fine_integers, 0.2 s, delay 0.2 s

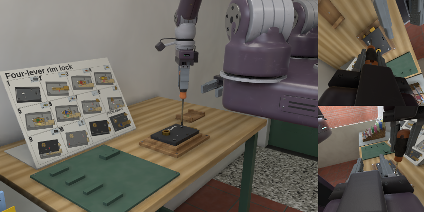R 309 -118 179, 17 98 -11, 99 -17 3, 50. L 409 -98 189, 0 1 -100, -68 74 1, 32. Base. Camera -158 789 424, 58 -76 -29, -79 -61 1
30880,-11763,17926,-14102,-12223,-12951,5003,40851,-9773,18899,-11391,29272,99,3159,0,0,0

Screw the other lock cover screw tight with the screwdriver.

30888,-11754,17911,-14101,-12223,-12952,5003,40755,-9874,18890,-23131,21186,198,2176,-14,12,1
